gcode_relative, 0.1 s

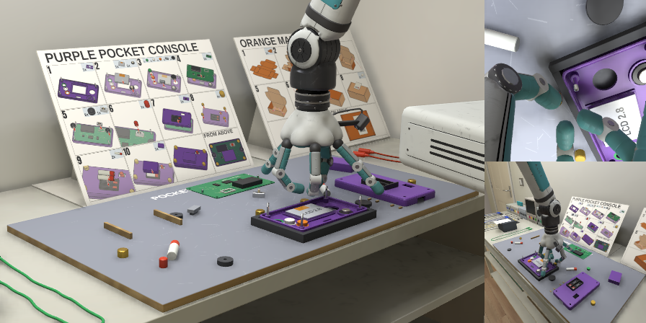R 471 149 41, 1 -3 -100, -49 87 -3, 23, tips 0 -20 133, 113 -37 129, 11 16 133, -12 16 133, -113 -37 129. Base. Camera -617 859 424, 86 -45 -25, -46 -89 2

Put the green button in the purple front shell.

G91 G1 X20.3 Y-15.7 Z0.0 A0.2 B0.0 C-6.7 S23.0
